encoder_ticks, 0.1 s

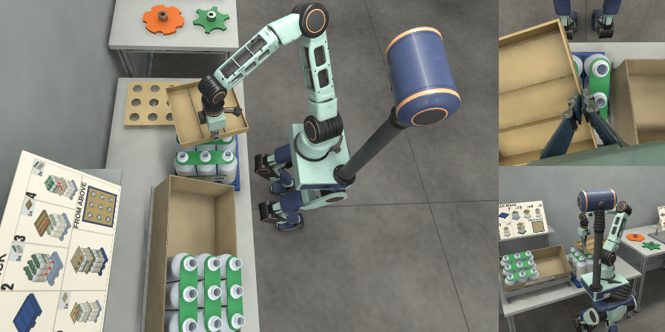R joints 70 36 87 117 -40 68 19, 421 -24 937, -1 -1 -100, -26 97 -1, 3. Torso joints 267. Base. Camera 411 549 1941, -10 -40 -91, -99 6 9
2842,2463,3035,3374,1589,2818,2267,3,267,0,0,2048

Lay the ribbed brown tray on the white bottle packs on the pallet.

2735,2449,2970,3334,1606,2805,2385,0,267,0,0,2048
